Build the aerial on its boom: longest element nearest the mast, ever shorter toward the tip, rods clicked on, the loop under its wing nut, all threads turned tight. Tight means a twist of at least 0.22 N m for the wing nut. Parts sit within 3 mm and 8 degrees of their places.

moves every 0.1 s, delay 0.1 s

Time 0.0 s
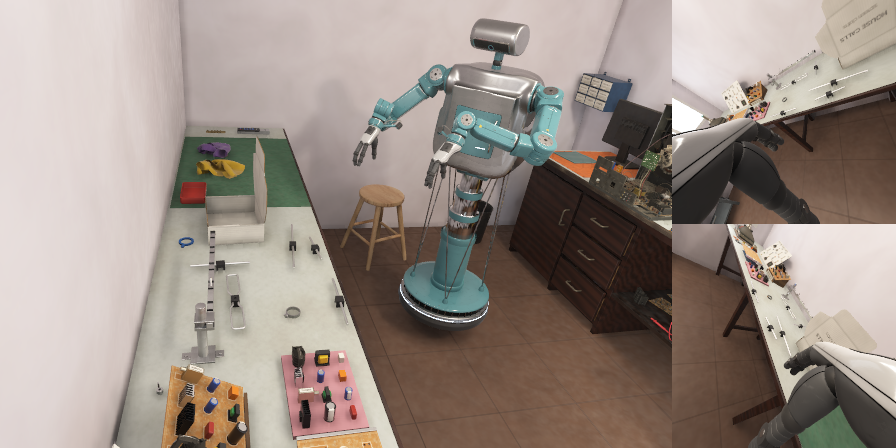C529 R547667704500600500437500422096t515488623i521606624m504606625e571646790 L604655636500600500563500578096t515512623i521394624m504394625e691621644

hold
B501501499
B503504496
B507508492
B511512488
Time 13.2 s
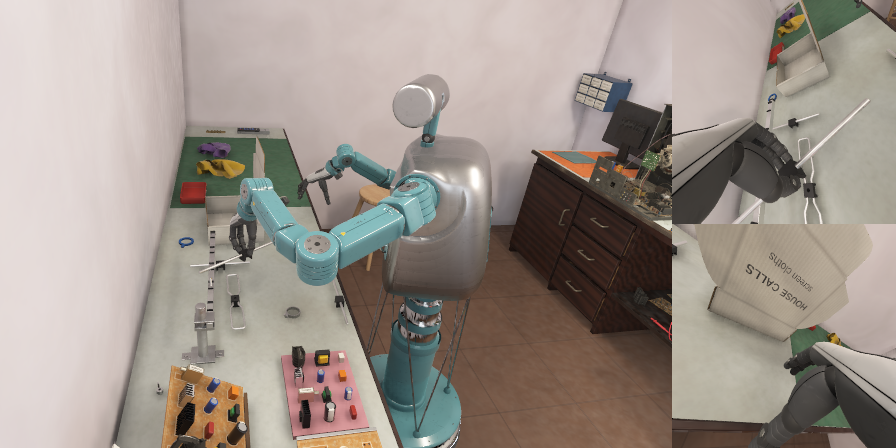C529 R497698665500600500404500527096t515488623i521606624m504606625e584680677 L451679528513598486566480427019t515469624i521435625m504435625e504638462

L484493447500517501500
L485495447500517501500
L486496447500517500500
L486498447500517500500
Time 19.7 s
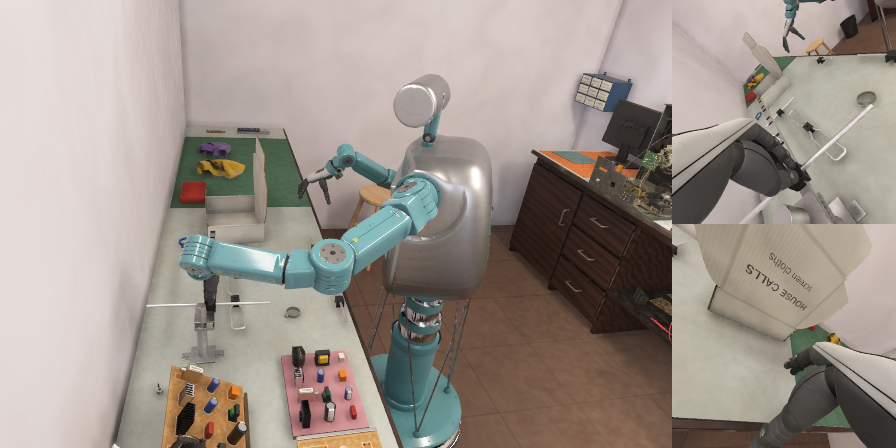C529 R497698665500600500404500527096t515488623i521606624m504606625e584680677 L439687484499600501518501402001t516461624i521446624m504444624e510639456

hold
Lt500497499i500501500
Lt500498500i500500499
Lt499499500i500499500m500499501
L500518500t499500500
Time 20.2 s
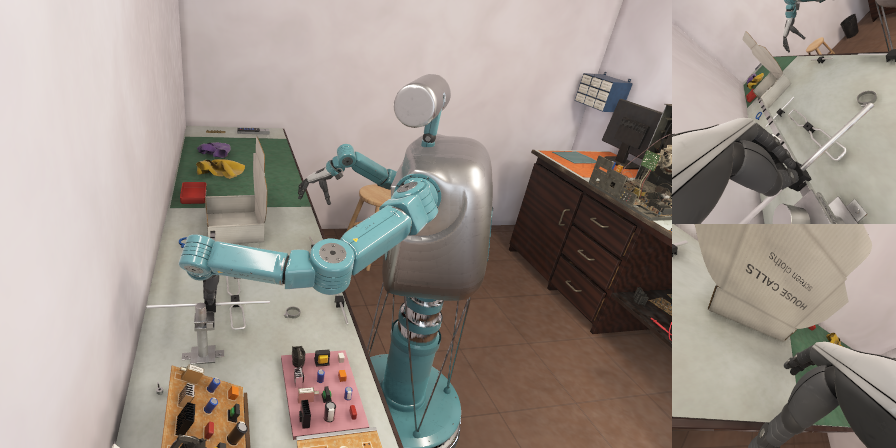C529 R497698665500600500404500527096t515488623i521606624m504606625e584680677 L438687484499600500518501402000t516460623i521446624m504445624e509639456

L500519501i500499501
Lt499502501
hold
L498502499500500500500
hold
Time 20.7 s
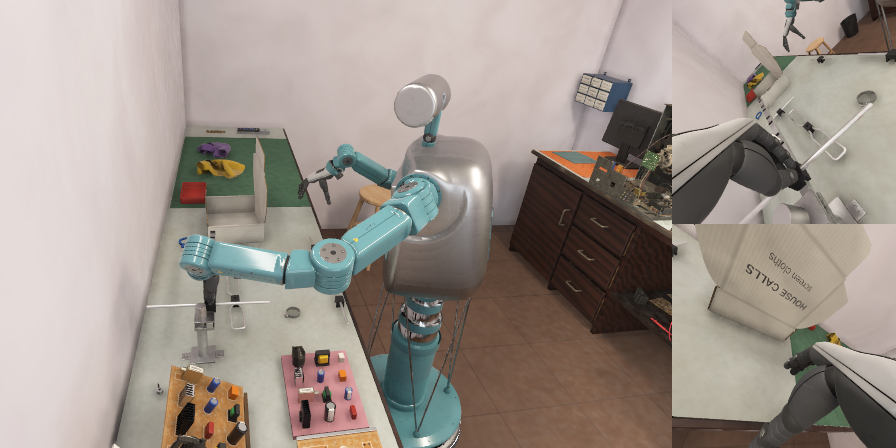C529 R497698665500600500404500527096t515488623i521606624m504606625e584680677 L438687484499600500518500402000t516460623i521446624m504445625e509639456

hold
L500503500m500499500
hold
L500503500i500498500m500499500
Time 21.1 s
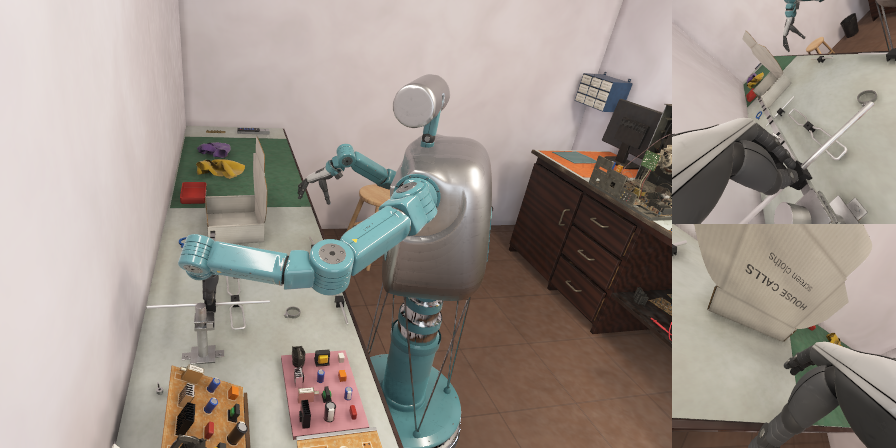C529 R497698665500600500404500528096t515488623i521606624m504606625e584680677 L438687484499600500518501402001t516461624i521445625m504444625e509639456

L501503500500500499500t499507501i500493501m500494501
L502499503500499498500t499515501i500486501m500487501
L502490510500496499500t500519501i500484501m500488500
L501483518501492500500i500487500m500487500
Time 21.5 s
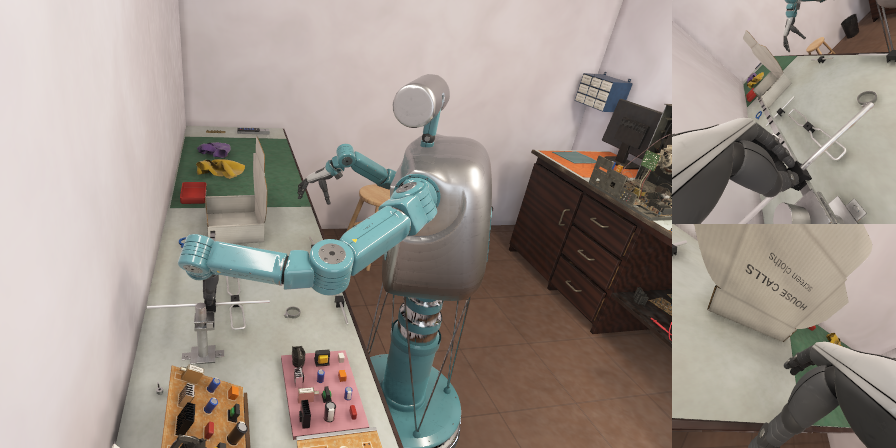C529 R497698665500600500404500528096t515488623i521606624m504606625e584680677 L438686485500600500519500402020t515470625i521436626m504435626e510639456

L502481524502487501500m500493499
L504485527502483501500m500497500
L505490527502481501500
L505493526503481501500
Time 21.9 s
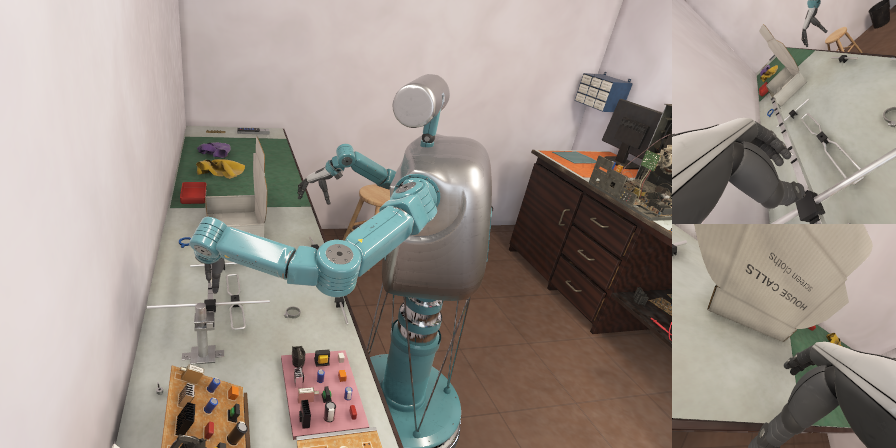C529 R497698665500600500404500527096t515488623i521606624m504606625e584680677 L440679495499600502539502408038t515479625i521426626m504427625e515636451

R500501500 L504496525503481501500
L504498523503481501500i500501500
L504500521502481501500
L504501520502481501500
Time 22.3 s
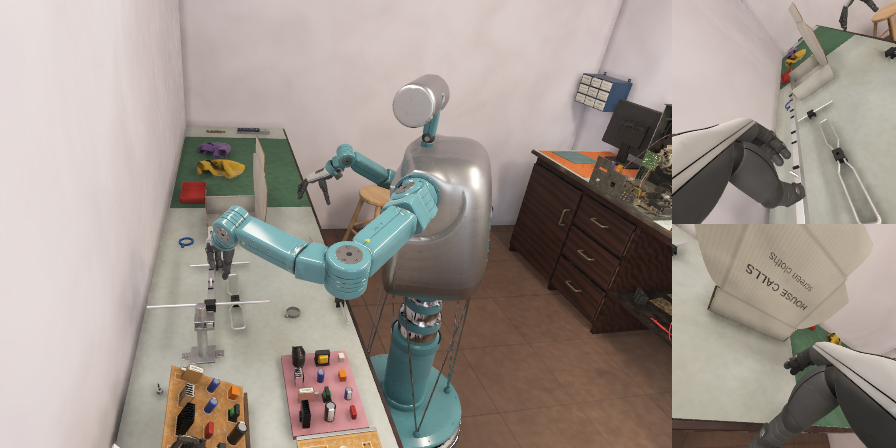C529 R497698665500600500404500527096t515488623i521606624m504606625e584680677 L441677505496600505563506422038t515480625i521427625m504427625e519635448

L503502519502481501500
L503504518502480501500
L503505517502480502500
L503507516501481502500
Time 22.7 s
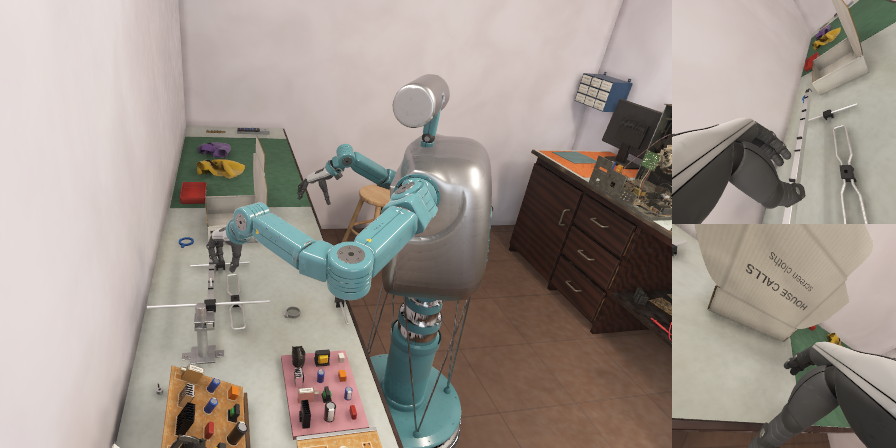C529 R497698665500600500404500528096t515488623i521606624m504606625e584680677 L443679513493600505582509443038t515480625i521427625m504427625e519635448

L502508515501481502500
L502510513501480501500
L503513512501480501500e490510510
L503515511501480502500
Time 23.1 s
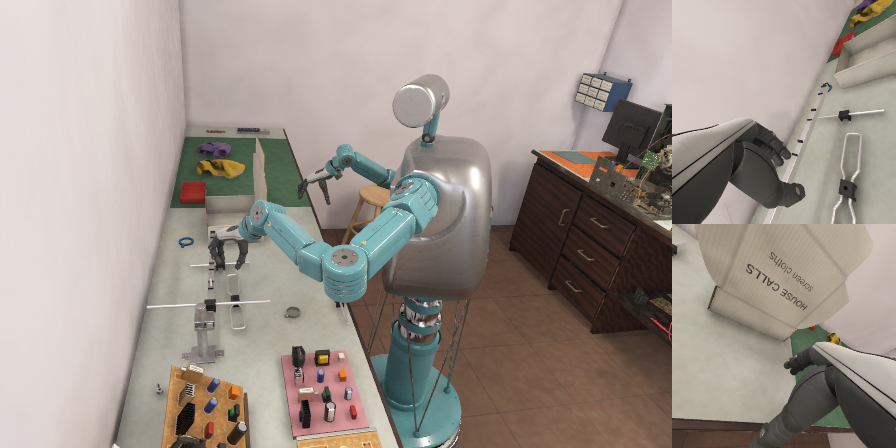C529 R497698665500600500404500528096t515488623i521606624m504606625e584680677 L444682519489599504594511468038t515480625i521427625m504427625e516640451

L503517511500480502500
L505521510500481502500
L505525509500481502500
L505527508500481501500
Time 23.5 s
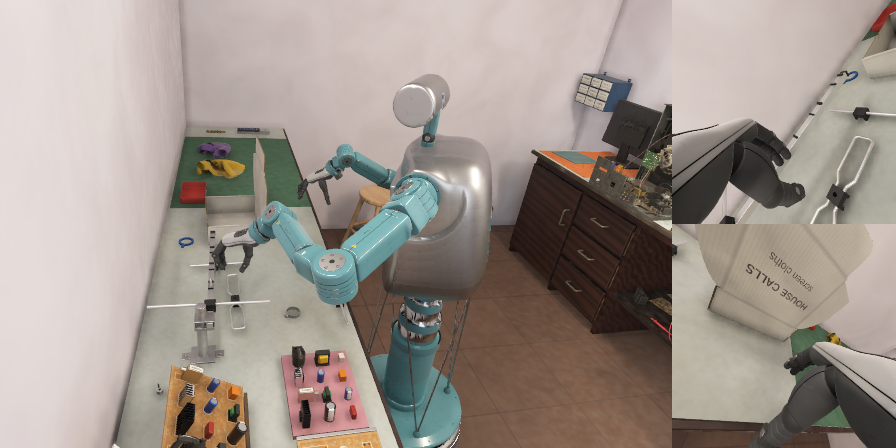C529 R497698665500600500404500527096t515488623i521606624m504606625e584680677 L445690524486599501599514496038t515480625i521427625m504427625e511648458

L505529507500483501500
L505528505500486501500
L504524503499490500500
L503518502499493500500
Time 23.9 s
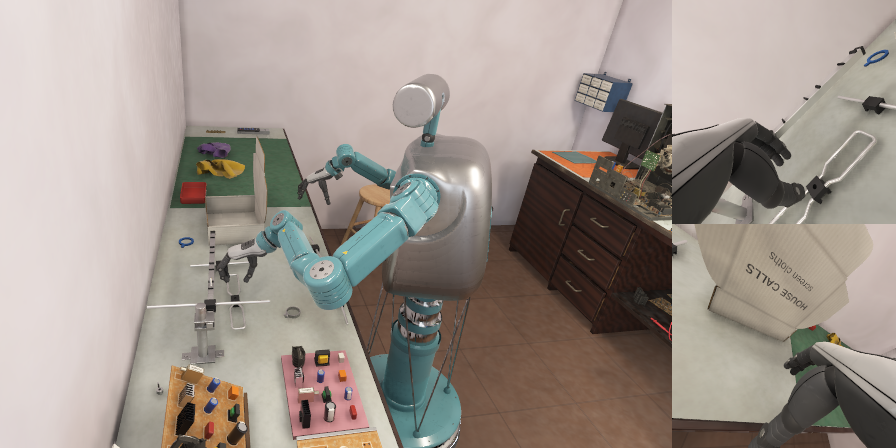C529 R497698665500600500404500528096t515488623i521606624m504606625e584680677 L447702526485599498597516519038t515480625i521427625m504427625e509657465

L501511501
L500506500500499500500
hold
hold
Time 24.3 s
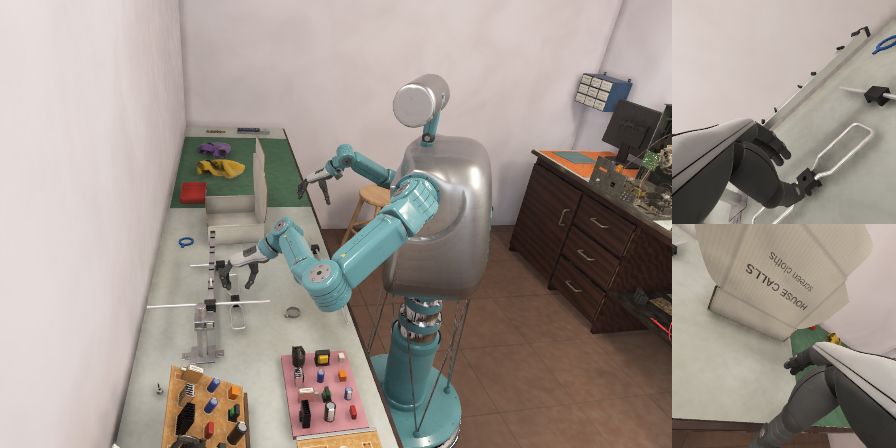C529 R497698665500600500404500527096t515488623i521606624m504606625e584680677 L448706526485599496596516523038t515480625i521427625m504427625e509659467

hold
L498509501500498500500
L496518501500497500500e498506507
L496519501500497500500
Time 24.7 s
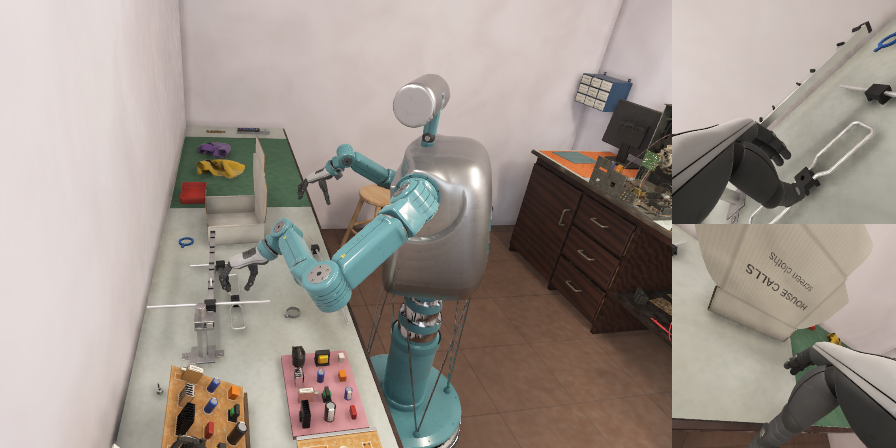C529 R497698665500600500404500528096t515488623i521606624m504606625e584680677 L447710527485599496595515526038t515480625i521427625m504427625e509660468

L497515500
L499513500
L500511501
L500508500
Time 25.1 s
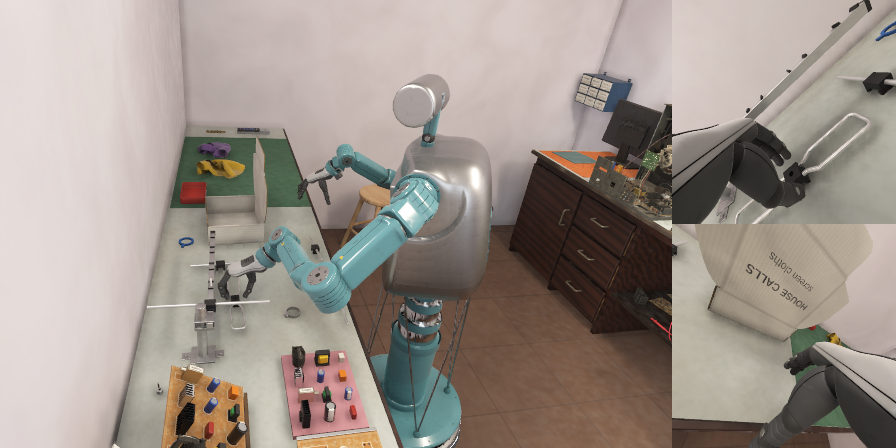C529 R497698665500600500404500528096t515488623i521606624m504606625e584680677 L446716527485599496595516527038t515480625i521427625m504427625e509662470

L500505500
hold
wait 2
Lt500493500i500505500m500505500
hold
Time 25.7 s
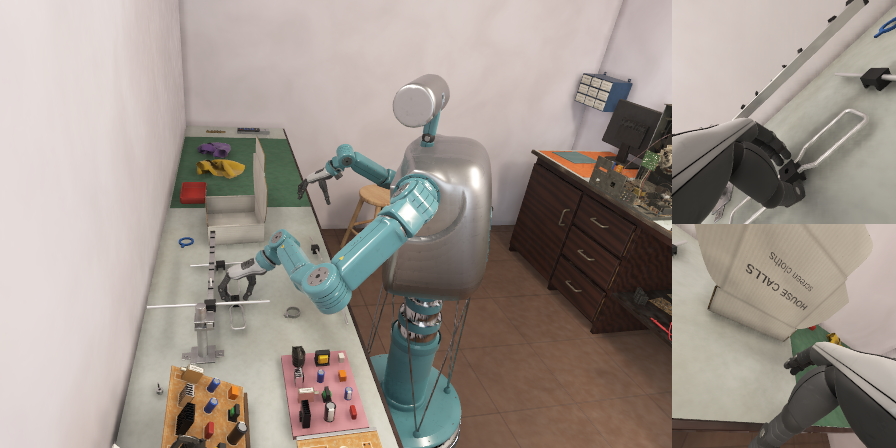C529 R497698665500600500404500528096t515488623i521606624m504606625e584680677 L446717527485599496595516527038t515480625i521427625m504427626e510663470

Lt500494500i500506500m500506500
Lt500494500i500506500m500506500
Lt500494500i500506500m500506500
Lt500497500i500506500m500506500
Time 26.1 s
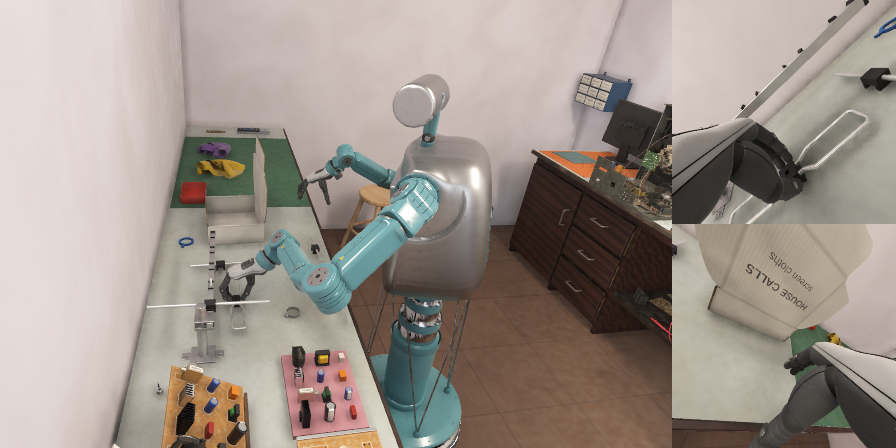C529 R497698665500600500404500528096t515488623i521606624m504606625e584680677 L446717527485599496595516527022t515472625i521435626m504434626e510663470

Lt501493498i500504499m500502499
Lt501485495i500508497m500504498
Lt502478492i499512495m500505496
Lt502480493m500506497
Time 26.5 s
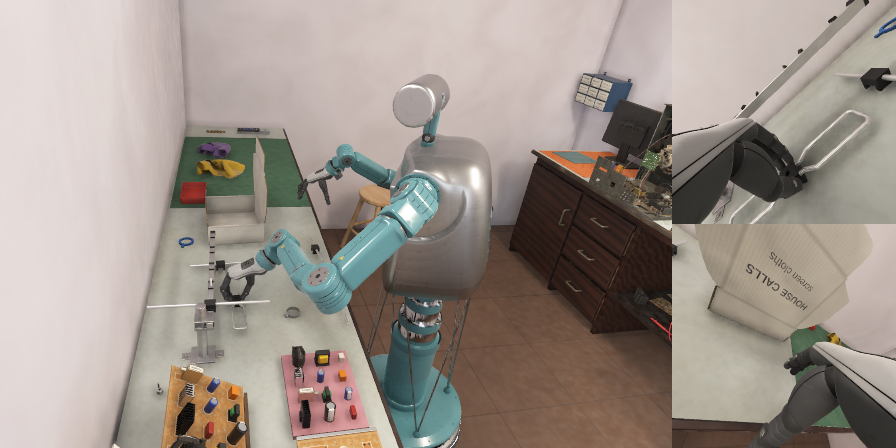C529 R497698665500600500404500528096t515488623i521606624m504606625e584680677 L446717527485599496595516527020t515470625i521436626m504436626e510663470

L501494500t502479493i499514495m500508497
L502485501500502500500i500514496
L504473502500506500500
L507462504500510500500
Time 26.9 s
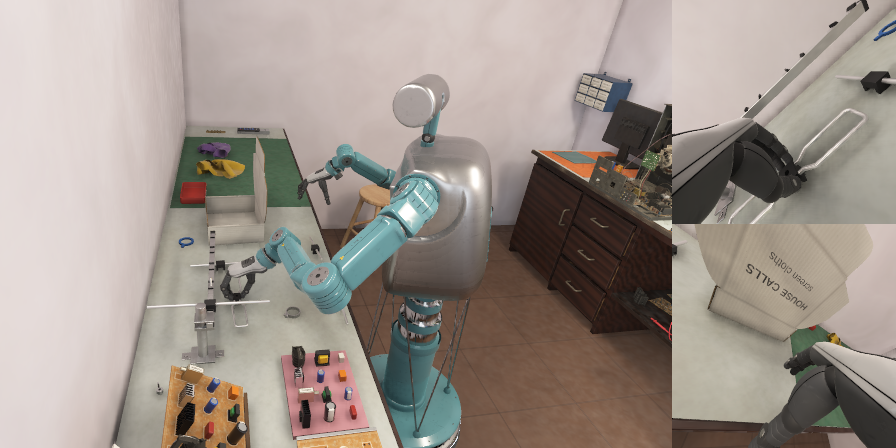C529 R497698665500600500404500527096t515488623i521606624m504606625e584680677 L447713527485599496596516525019t515470624i521436625m504436625e509661468

L508456503500513500500e499476483
L507455501500516500500e501472480
L504458498500518500500e505471478
L501463494500519500500
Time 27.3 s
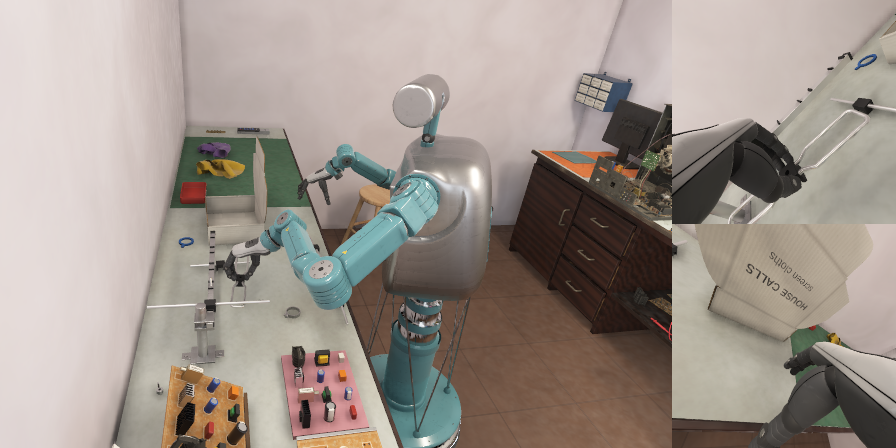C529 R497698665500600500404500527096t515488623i521606624m504606625e584680677 L450695528484599499599516505019t515470624i521437626m504436625e510650460

L498469491500519500500
L495473489500518500500
L492476487500518499500
L490478486501518499500
